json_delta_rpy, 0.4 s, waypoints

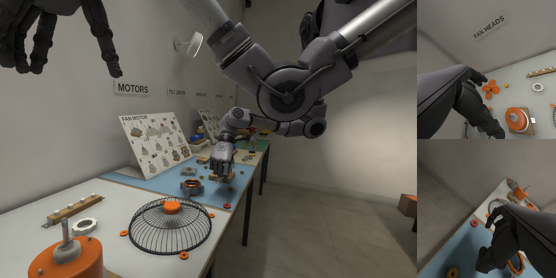R 315 -226 69, 0 1 -100, 33 95 1, 25, tips 15 18 109, 23 74 110, 5 44 74, -11 40 66, -27 38 59. L 602 157 394, 0 0 -100, -100 0 0, 96, tips 15 12 123, 26 -105 124, 5 -106 125, -16 -106 122, -40 -102 103. Base. Camera 422 463 360, -6 -98 -20, -100 5 5

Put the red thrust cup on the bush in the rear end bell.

{"right": {"position": {"x": 7.6, "y": 58.3, "z": -36.1}, "rotation": {"roll": -0.5, "pitch": 0.2, "yaw": 4.7}, "grip": 0.20, "thumb": {"thumb_x": 0.0, "thumb_y": 1.8, "thumb_z": -1.3}, "index": {"index_x": -0.1, "index_y": -1.9, "index_z": -0.1}, "middle": {"middle_x": 0.0, "middle_y": -1.0, "middle_z": 0.0}, "ring": {"ring_x": 0.0, "ring_y": 0.0, "ring_z": 1.0}, "little": {"little_x": 0.0, "little_y": 0.0, "little_z": 1.0}}, "left": {"position": {"x": 0.1, "y": 0.0, "z": 0.0}}, "base": {"forward": -0.1, "left": 0.1, "turn_left": 0.0}}
